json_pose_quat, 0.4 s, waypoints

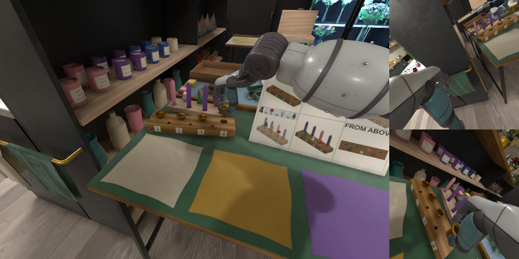R 826 -69 121, 11 -5 -99, 85 51 7, 21, tips 22 37 152, 30 78 154, 6 79 154. L 409 600 154, 0 0 -100, -100 0 0, 119, tips 21 13 152, 30 -130 154, 6 -130 154. Base. Head 4 37. Camera 264 6 445, 80 6 -60, 7 -100 0
{"right": {"position": [0.826, -0.069, 0.121], "rotation": [0.060, 0.493, 0.868, 0.007], "gripper": 0.021, "thumb": [0.022, 0.037, 0.152], "index": [0.030, 0.078, 0.154], "middle": [0.006, 0.079, 0.154]}, "left": {"position": [0.409, 0.600, 0.154], "rotation": [0.000, 0.707, -0.707, 0.000], "gripper": 0.119, "thumb": [0.021, 0.013, 0.152], "index": [0.030, -0.130, 0.154], "middle": [0.006, -0.130, 0.154]}, "base": [0.000, 0.000, 0.000], "head": [0.069, 0.647]}

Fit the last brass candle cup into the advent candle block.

{"right": {"position": [0.857, -0.070, 0.082], "rotation": [0.069, 0.492, 0.868, 0.011], "gripper": 0.005, "thumb": [0.023, 0.051, 0.148], "index": [0.029, 0.068, 0.151], "middle": [0.006, 0.072, 0.152]}, "left": {"position": [0.409, 0.599, 0.154]}, "head": [0.070, 0.646]}
